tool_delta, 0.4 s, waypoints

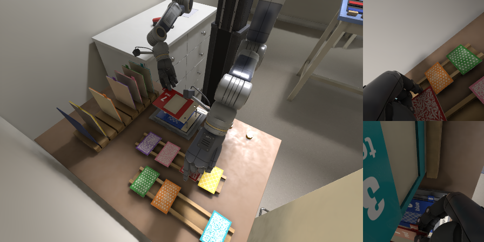R -45 486 538, 33 6 -94, 2 100 7, 0, tips 14 39 124, 24 53 125, 7 54 125, -10 43 56, -22 42 51. L 45 479 210, 0 100 0, 56 0 83, 58, tips 15 3 125, 15 -96 127, 6 -43 69, -10 -41 61, -22 -40 55. Base. Camera 571, 1 79 61, 100 -1 0

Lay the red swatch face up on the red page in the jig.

R495506507500500500500t502519492i498491496m498491495r500499500l500500500 L500500500500500500485t500498501i500499500m500500501r500501500l500501501 B500500500
